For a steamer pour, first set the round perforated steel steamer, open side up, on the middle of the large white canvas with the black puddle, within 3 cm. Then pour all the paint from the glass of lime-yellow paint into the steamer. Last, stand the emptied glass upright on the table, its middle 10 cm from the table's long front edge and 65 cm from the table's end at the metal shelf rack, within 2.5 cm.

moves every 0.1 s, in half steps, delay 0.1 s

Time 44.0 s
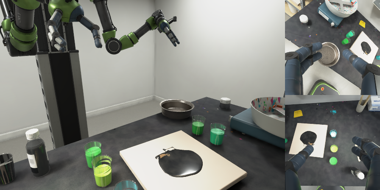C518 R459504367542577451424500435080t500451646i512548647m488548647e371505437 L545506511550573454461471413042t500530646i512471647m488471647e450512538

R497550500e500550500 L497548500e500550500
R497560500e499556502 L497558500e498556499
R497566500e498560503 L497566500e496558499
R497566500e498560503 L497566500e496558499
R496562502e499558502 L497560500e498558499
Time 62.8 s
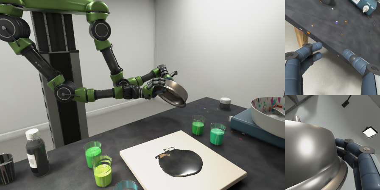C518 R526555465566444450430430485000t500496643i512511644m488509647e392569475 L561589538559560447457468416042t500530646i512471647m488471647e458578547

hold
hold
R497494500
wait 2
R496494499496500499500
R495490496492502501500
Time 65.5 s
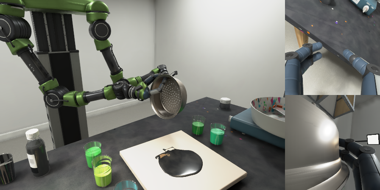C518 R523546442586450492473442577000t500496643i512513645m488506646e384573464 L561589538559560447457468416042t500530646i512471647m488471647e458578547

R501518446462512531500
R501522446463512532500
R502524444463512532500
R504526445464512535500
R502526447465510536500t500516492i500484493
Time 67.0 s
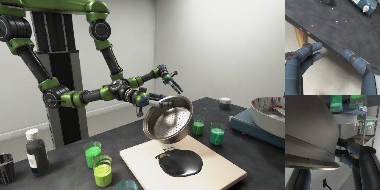C518 R526563410598517490509506599000t500495644i512515646m488504645e390569454 L561589538559560447457468416042t500530646i512471647m488471647e458578547

R499530452472500541500
R499530452473500542500
R499532454473498542500
R500528457476498539500m500479487
R499526464479498534500
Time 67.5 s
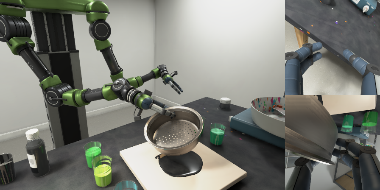C518 R527572399588544484503529596000t500494644i512515645m488504645e397565450 L561589538559560447457468416042t500530646i512471647m488471647e458578547

R499520472484498528500
R497512480490498520500
R497504488493500512500
Rt500519489
R497498500
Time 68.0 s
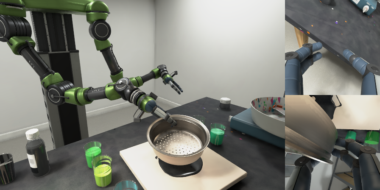C518 R527576394580556481497537593000t500494645i512514645m488504645e399562448 L561589538559560447457468416042t500530646i512471647m488471647e458578547

hold
hold
hold
R498502499499500502500
R500510500498500503500
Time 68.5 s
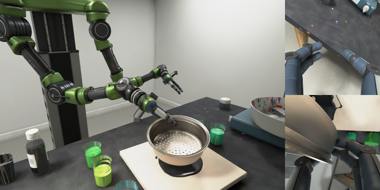C518 R527576394580557480497537593000t500494644i512514645m488504645e400562448 L561589538559560447457468416042t500530646i512471647m488471647e458578547

R503522500497500508500
R506534499497500510500t500519490i500483492m500480488
R507542500498500513500
R507546500499500512500
R504542501498500509500
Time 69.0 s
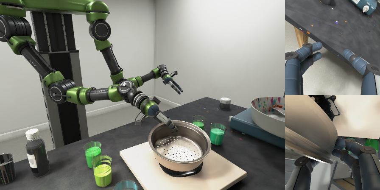C518 R528583394576562480494538592000t500494645i512514645m488504645e402559448 L561589538559560447457468416042t500530646i512471647m488471647e458578547

R502538501498500506500
R499534502
R497530500
R496526499
R497520500
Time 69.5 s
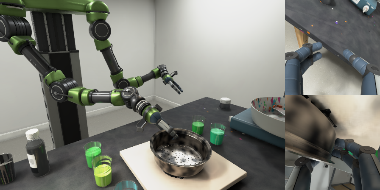C518 R529590394574564479493538592000t500494645i512512644m488504645e404558448 L561589538559560447457468416042t500530646i512471647m488471647e458578547

R497514500t500520489i500487494
R497510500
hold
hold
hold
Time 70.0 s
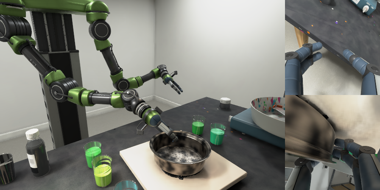C518 R529592394574564479493538592000t500494644i512512644m488505645e404558448 L561589538559560447457468416042t500530646i512471647m488471647e458578547

hold
R497502498502500501500t500515492i500491496m500484491
Rt500505498i500497499m500494498
Rt500499500i500501500m500501500
Rt500498500i500502500m500502500
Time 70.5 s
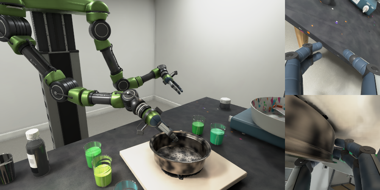C518 R529592394574564480492538592000t500493645i512513644m488506646e404558448 L561589538559560447457468416042t500530646i512471647m488471647e458578547

Rt500497500i500503500m500502500
Rt500496500i500504500m500503500
R497498500t500484500i500514501m500514500
Rt500482501i500516502m500518501
Ri500511502 L497498500
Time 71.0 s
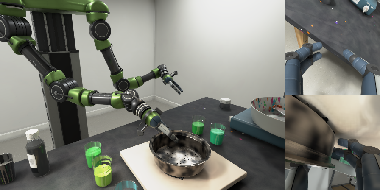C518 R529593394574564480493538592019t500482645i512522645m488515646e404558448 L561589538559560447457468416042t500530646i512471647m488471647e458578547

Ri500504501
Ri500499501m500504500
hold
Ri500498501
R493492502
R488486503
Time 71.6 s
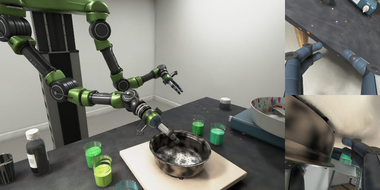C518 R529593394574564480492538592038t500472646i512527647m488527647e404558447 L561589538559560447457468416042t500530646i512471647m488471647e458578547

R478474506
R468464509
R459450512i500501500
R453438512
R450428513501500498500
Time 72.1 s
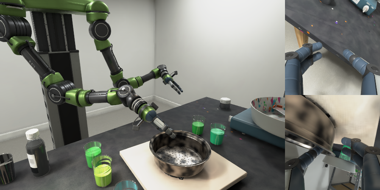C518 R523586396574564480493538592038t500472646i512527647m488527647e398563449 L561589538559560447457468416042t500530646i512471647m488471647e458578547

R450424513504500495500
R454426511509502492500
R460436507515504486500
R465450504522508481500
R467464500528510476500
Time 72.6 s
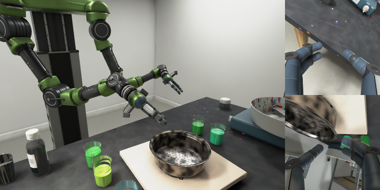C518 R515572397577561482497532595038t500472646i512527647m488527647e392567450 L561589538559560447457468416042t500530646i512471647m488471647e458578547

R471474498532512471500
R472482497536514469500
R475484496534512471500
R478488496529512474500
R484490498523508480500
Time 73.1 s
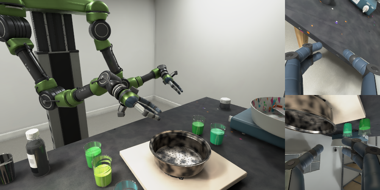C518 R510568397587548488509509599038t500472646i512527647m488527647e387571450 L561589538559560447457468416042t500530646i512471647m488471647e458578547

R488492499516506485500
hold
R493496500
hold
hold
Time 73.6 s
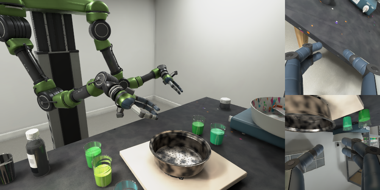C518 R509567397589544489512501599038t500472646i512527647m488527647e385571450 L561589538559560447457468416042t500530646i512471647m488471647e458578547

R497498500
hold
Rt500496500i500503499m500504500
R496496499504502498500t500488500i500512499m500512500
R493496500508504493500t500480500i500520500m500520500
R488494499516506489500t500483500i500517500
R484494498522508484500
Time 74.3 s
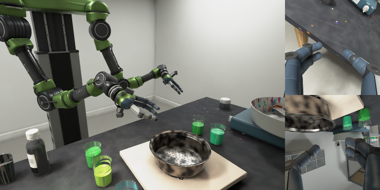C518 R509567397590543489513500599060t500461646i512538647m488538647e385571450 L561589538559560447457468416042t500530646i512471647m488471647e458578547

R479490494528510479500
R476490495534512475500
R474490495536514472500
R472490494539516472500
R473490492539516472500
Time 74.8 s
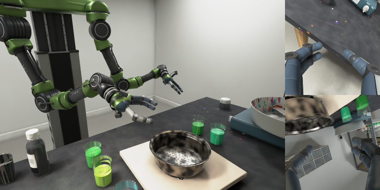C518 R506566396594532489518479596079t500451646i512547647m488547647e381573450 L561589538559560447457468416042t500530646i512471647m488471647e458578547

R472492491539516472500
R473490492540516473500
R472492491540516473500
R472494491540516473500
R473494490540516473500
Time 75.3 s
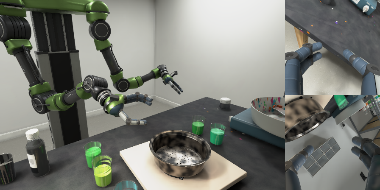C518 R500564394598516485522447582079t500451646i512548647m488547647e376576451 L561589538559560447457468416042t500530646i512471647m488471647e458578547

R473496490542516474500
R473496490542516474500
R474498488541518476500
R474498488541518476500
R472500487542518477500
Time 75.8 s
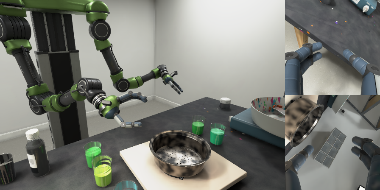C518 R496563392597505477519425564079t500451646i512548647m488547647e373577452 L561589538559560447457468416042t500530646i512471647m488471647e458578547

R471500486542518477500
R472500484542520477500
R472500484541520478500
R470500483541520478500
R469500482541520478500
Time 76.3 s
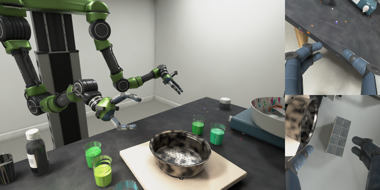C518 R491563389594498465512408537079t500451646i512548647m488547647e369578453 L561589538559560447457468416042t500530646i512471647m488471647e458578547

R469502482541520478500
R469502482541520478500
R469502482541520478500
R469502482543520480500
R469502482543522480500
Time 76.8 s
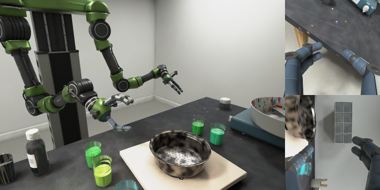C518 R485563384587497450500400506079t500451646i512548647m488547647e366579453 L561589538559560447457468416042t500530646i512471647m488471647e458578547

R469502482543522480500
R469502482543522480500
R469500482543522480500
R470500483542522481500
R470502483542520481500
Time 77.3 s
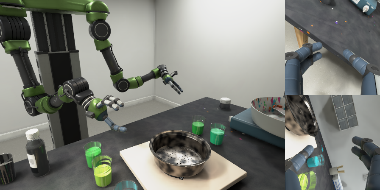C518 R479564381579502439487403480079t500451646i512548647m488547647e365579453 L561589538559560447457468416042t500530646i512471647m488471647e458578547

R470502483543520482500
R472502484543520482500
R474502485543522482500
R475504484543522482500
R475504484543522482500
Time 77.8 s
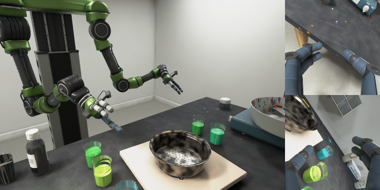C518 R474565377570512430471415456079t500451646i512548647m488547647e365579452 L561589538559560447457468416042t500530646i512471647m488471647e458578547

R476504485545522484500
R477506488545520486500
R478508486545520486500
R478510486544520488500
R478512486544522488500
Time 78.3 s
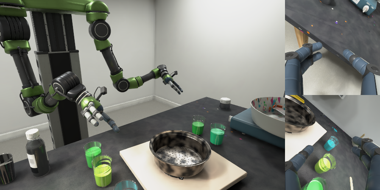C518 R469567374561530426453438437079t500451646i512548647m488547647e366579450 L561589538559560447457468416042t500530646i512471647m488471647e458578547

R478514486546522489500
R478514486546522489500
R480516487547520490500
R480518487546520492500
R480518487546520495500
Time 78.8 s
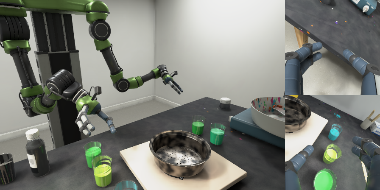C518 R465571371553548430440463429079t500451646i512548647m488547647e367577446 L561589538559560447457468416042t500530646i512471647m488471647e458578547

R481518488546520495500
R482520487546520495500
R484520488546520495500
R484518488542518497500
R484516491538516499500
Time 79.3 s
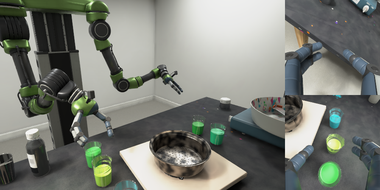C518 R462575369546565440430486430079t500451646i512548647m488547647e369576442 L561589538559560447457468416042t500530646i512471647m488471647e458578547

R488512493528512499500
R491508496521510498500
hold
hold
hold
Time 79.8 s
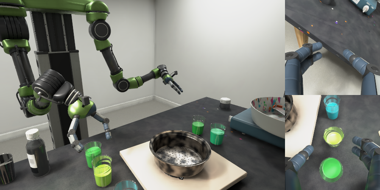C518 R460578368542576450424500435079t500451646i512548647m488547647e370575439 L561589538559560447457468416042t500530646i512471647m488471647e459578547

hold
R500504497
R502512494
R504524491
R508534486
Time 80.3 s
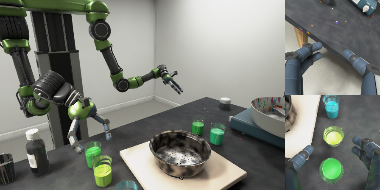C518 R461579367542576451424500435079t500451646i512548647m488547647e370575439 L561589538559560447457468416042t500530646i512471647m488471647e459578547

R512546481
R515554476500500500500
R516558475
R516556475
R515550476
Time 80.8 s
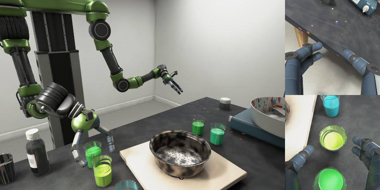C518 R464589363542576451424500435079t500451646i512548647m488547647e370574438 L561589538559560447457468416042t500530646i512471647m488471647e459578547

R514542481
R511530486
R507520490
R502512494
R500504497
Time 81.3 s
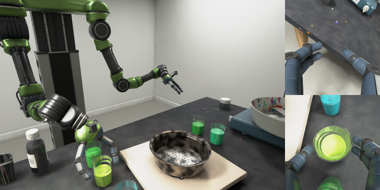C518 R467596360542576451424500435079t500451646i512548647m488547647e372573436 L561589538559560447457468416042t500530646i512471647m488471647e459578547

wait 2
Rt500504500i500496500m500496500
Ri500495500m500495500
Rt500504500i500495500m500495500
Rt500505500i500495500m500495500
Ri500495500m500495500
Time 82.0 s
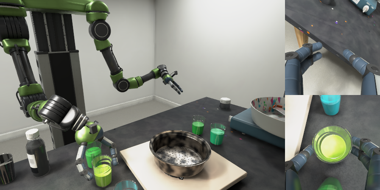C518 R467596359542576451424500435072t500455646i512543647m488543647e372573436 L561589538559560447457468416042t500530646i512471647m488471647e459578547

Rt500505500i500495500m500495500
Rt500505500i500495500m500495500
Rt500505500i500495500m500495500
Rt500505500i500495500m500495500
Rt500505500i500495500m500495500
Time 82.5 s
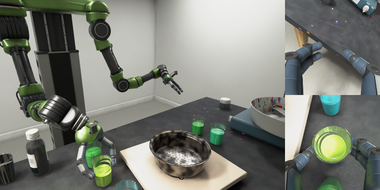C518 R467596359542576451424500435058t500462646i512536647m488536647e372573436 L561589538559560447457468416042t500530646i512471647m488471647e459578547

Rt500505500i500500499m500495500
Rt500505500i500501500m500495500
Rt500505499i500496500m500497500
Rt500515496i500487498m500488497
Rt500525492i500479496m500480495
Rt500528490i500477494m500477493
